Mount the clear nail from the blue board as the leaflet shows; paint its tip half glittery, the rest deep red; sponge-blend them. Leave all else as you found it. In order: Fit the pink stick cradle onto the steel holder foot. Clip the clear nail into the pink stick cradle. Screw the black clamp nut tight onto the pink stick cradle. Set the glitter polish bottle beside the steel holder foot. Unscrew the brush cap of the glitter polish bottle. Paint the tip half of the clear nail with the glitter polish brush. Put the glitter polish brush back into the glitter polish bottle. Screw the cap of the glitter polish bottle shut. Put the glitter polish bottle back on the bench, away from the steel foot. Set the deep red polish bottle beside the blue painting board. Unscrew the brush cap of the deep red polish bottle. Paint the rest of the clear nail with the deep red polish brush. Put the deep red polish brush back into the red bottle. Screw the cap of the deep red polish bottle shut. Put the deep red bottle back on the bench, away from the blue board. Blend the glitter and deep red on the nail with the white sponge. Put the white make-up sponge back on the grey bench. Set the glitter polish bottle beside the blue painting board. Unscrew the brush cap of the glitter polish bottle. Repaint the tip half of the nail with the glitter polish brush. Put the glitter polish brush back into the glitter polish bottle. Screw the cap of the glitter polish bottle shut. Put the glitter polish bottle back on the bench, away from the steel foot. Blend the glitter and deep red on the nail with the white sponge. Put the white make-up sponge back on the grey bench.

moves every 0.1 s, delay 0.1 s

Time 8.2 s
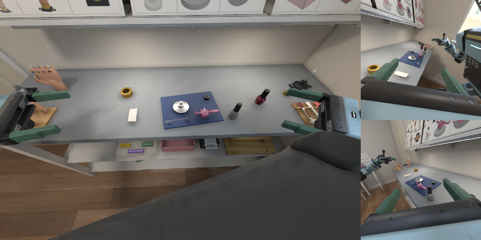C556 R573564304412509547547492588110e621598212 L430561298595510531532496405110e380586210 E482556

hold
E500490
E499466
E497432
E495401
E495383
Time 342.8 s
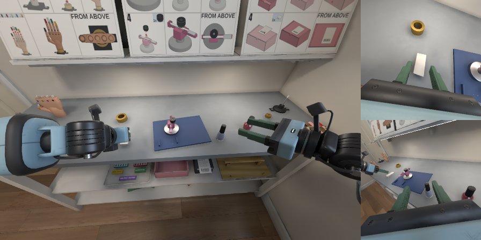C543 R551572319434531568572500569057e636581227 L442598328491577564599500515046e375546267 E499543

L499512505500499500500
L499516507
L499516506
L499512505
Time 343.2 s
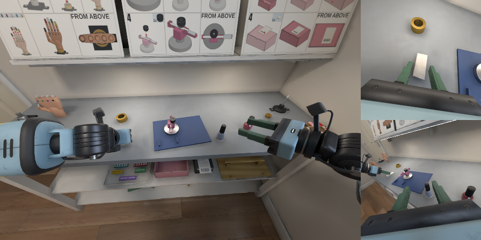C543 R551572319434531568572500569057e636581227 L442604330490577563599500516042e376548268 E499543

L500508503
L500505501500500500482
hold
hold
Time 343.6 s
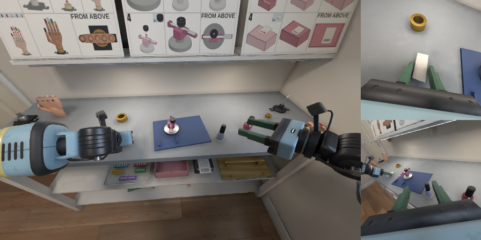C543 R551572319434531568572500569057e636581227 L442607331490577563599500516031e377550268 E499543

hold
hold
hold
L500499500
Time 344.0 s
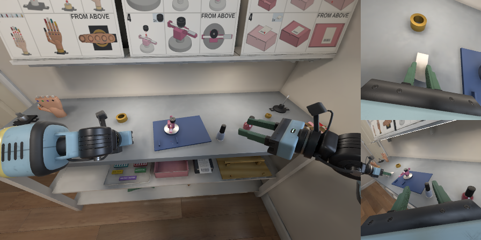C543 R551572319434531568572500569057e636581227 L442607331490577563599500516024e377550268 E499543

L500496500
L500491500
L501483500
L503476499499500500500e501485502
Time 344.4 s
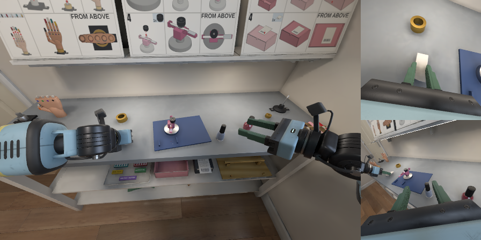C543 R551572319434531568572500569057e636581227 L442604331490577563599500516024e376550268 E499543

L513474496495501499500
L524475492489502499500
L537478488483503498500
L547479485478504497500
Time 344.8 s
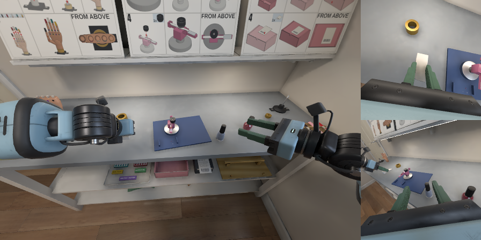C543 R551572319434531568572500569057e636581227 L449593329492583555599500514024e379543271 E499543

L552481483475505497500e540483529
L552482483475505498500e543484527
L550485487479505498500e545488524
L547490492482504498500
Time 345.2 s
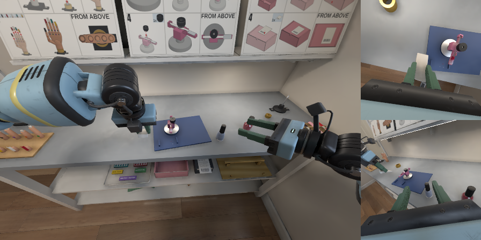C543 R551572319434531568572500569057e636581227 L470585322497597524600501507024e396536283 E499543

L542495497485503499500
L538499501488502499500
L528501503491502499500
L517500502495501499500
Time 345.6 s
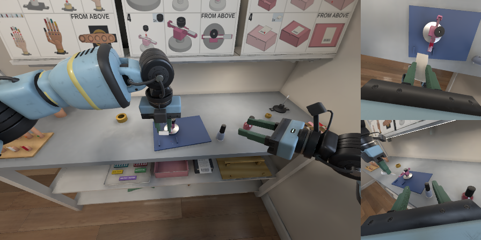C543 R551572319434531568572500569057e636581227 L488583321499600503600501503024e415535291 E499543

L507500501498500499500
hold
hold
L500500500
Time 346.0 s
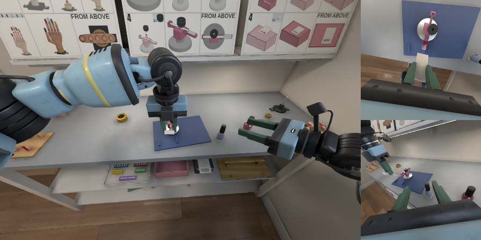C543 R551572319434531568572500569057e636581227 L491583322500600500600500502024e420536292 E499543

hold
hold
hold
hold
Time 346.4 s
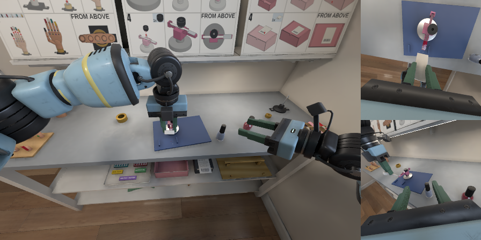C543 R551572319434531568572500569057e636581227 L491583322500600500600500502024e420536292 E499543

hold
hold
hold
hold
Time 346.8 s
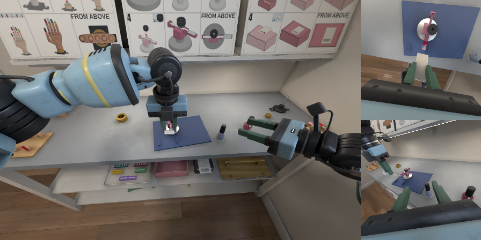C543 R551572319434531568572500569057e636581227 L491583322500600500600500502024e420536292 E499543

hold
hold
hold
hold
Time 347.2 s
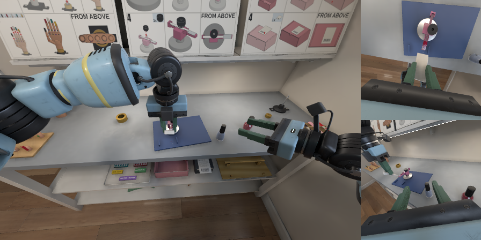C543 R551572319434531568572500569057e636581227 L491583322500600500600500502024e420536292 E499543

hold
hold
hold
hold
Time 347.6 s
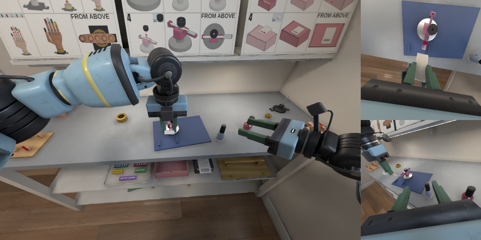C543 R551572319434531568572500569057e636581227 L491583322500600500600500502024e420536292 E499543

hold
hold
hold
hold
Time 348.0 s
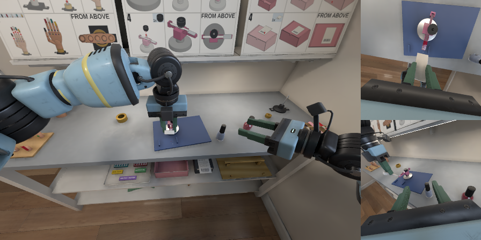C543 R551572319434531568572500569057e636581227 L491583322500600500600500502024e420536292 E499543

hold
hold
hold
hold
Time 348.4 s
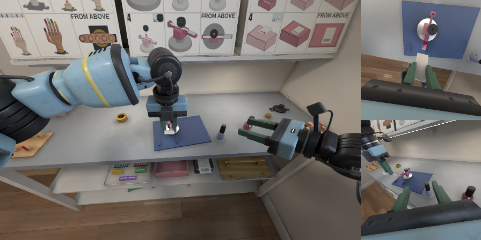C543 R551572319434531568572500569057e636581227 L491583322500600500600500502024e420536292 E499543

hold
hold
hold
hold
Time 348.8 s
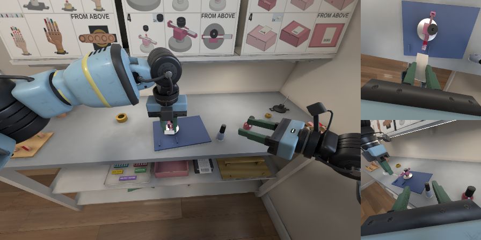C543 R551572319434531568572500569057e636581227 L491583322500600500600500502024e420536292 E499543

hold
hold
hold
hold
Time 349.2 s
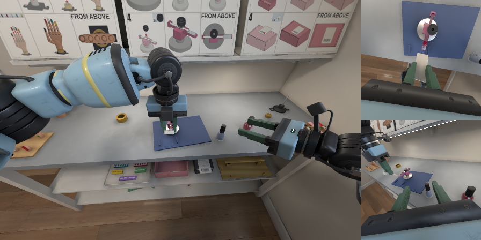C543 R551572319434531568572500569057e636581227 L491583322500600500600500502024e420536292 E499543

hold
hold
hold
L500502506
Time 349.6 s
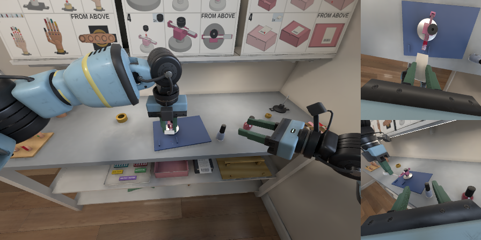C543 R551572319434531568572500569057e636581227 L491583322500600500600500502024e420536292 E499543

L500504511
L499506513
L499506513
L500507508
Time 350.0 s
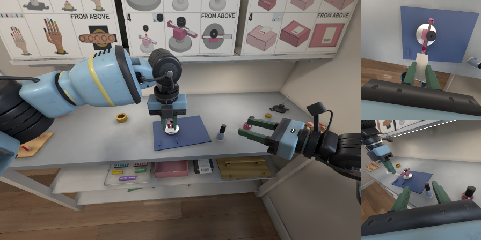C543 R551572319434531568572500569057e636581227 L490585326500600500600500502024e421536292 E499543

L501508502
hold
L500501500
L500496501
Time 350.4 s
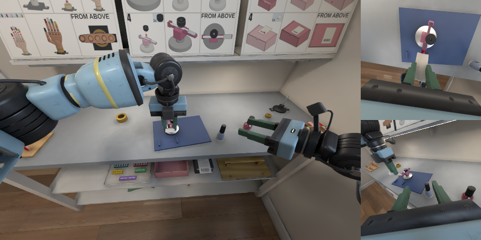C543 R551572319434531568572500569057e636581227 L491587327500600500600500502024e422538292 E499543

L500494501
L500499500
L500505500
hold
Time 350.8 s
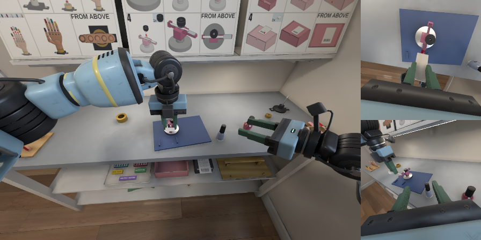C543 R551572319434531568572500569057e636581227 L491586328500600500600500502024e422537293 E499543

hold
L500497500
L500494500
L500498499
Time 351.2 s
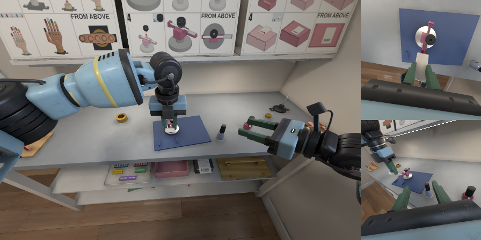C543 R551572319434531568572500569057e636581227 L491586328500600500600500502024e422538292 E499543

L500504499
L500506499
L500502500
L500496500
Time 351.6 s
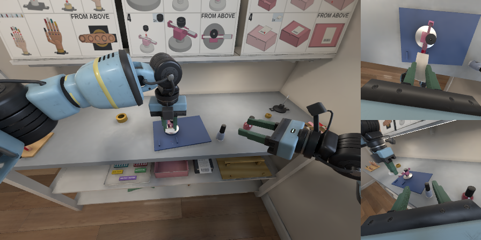C543 R551572319434531568572500569057e636581227 L491587327500600500600500502024e422538292 E499543

L500492499
L500492495
L500493490
L500493488
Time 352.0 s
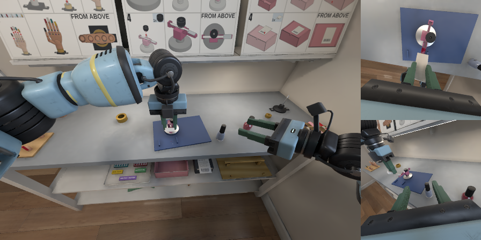C543 R551572319434531568572500569057e636581227 L491584326500600500600500502024e422537292 E499543

L500494489
L500496493
hold
hold
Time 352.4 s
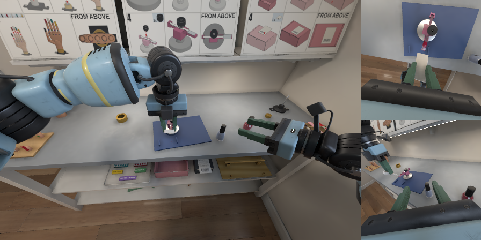C543 R551572319434531568572500569057e636581227 L491582322500600500600500502024e420536292 E499543

hold
hold
hold
hold
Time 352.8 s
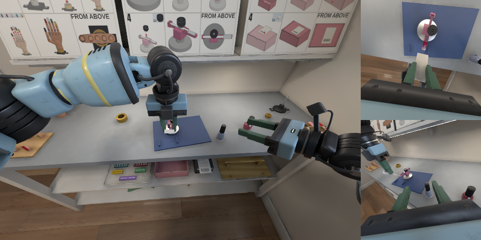C543 R551572319434531568572500569057e636581227 L491582322500600500600500502024e420536292 E499543

hold
hold
hold
hold
